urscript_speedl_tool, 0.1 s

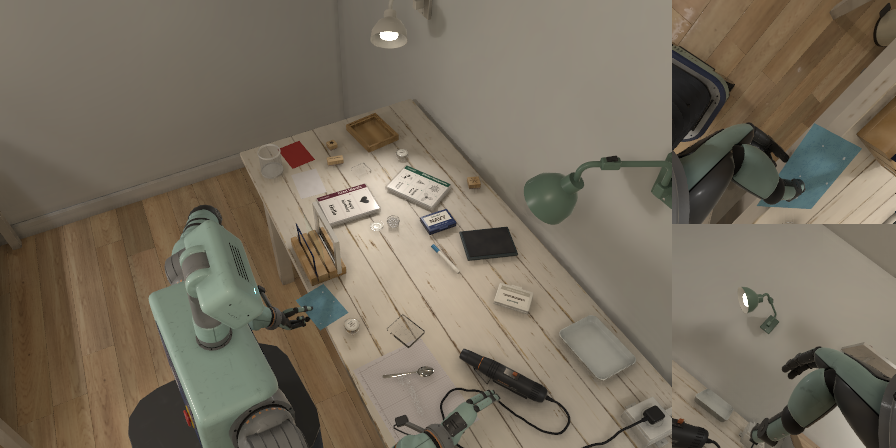R 230 1190 551, 60 64 48, 60 -76 26, 73, tips 13 -3 104, 18 82 105, 3 82 106. L -166 1461 983, 92 8 39, 7 -100 5, 16, tips 13 -19 104, 12 -59 105, 5 -36 62. Base. Camera 1462, -4 74 67, 100 6 0

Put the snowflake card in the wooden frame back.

speedl(in_tool([0.000, 0.000, 0.000, 0.00, 0.00, 0.00]), a=5) # right
rq_move(24) # right
set_thumb([0.000, 0.000, 0.000]) # right
set_index([0.000, 0.000, 0.000]) # right
set_middle([0.000, 0.000, 0.000]) # right
speedl(in_tool([0.000, 0.000, 0.000, 0.00, 0.00, 0.00]), a=5) # left
rq_move(205) # left
set_thumb([0.000, 0.000, 0.000]) # left
set_index([0.000, 0.000, 0.000]) # left
set_middle([0.000, 0.000, 0.000]) # left
set_base([0.000, 0.000, 0.00])
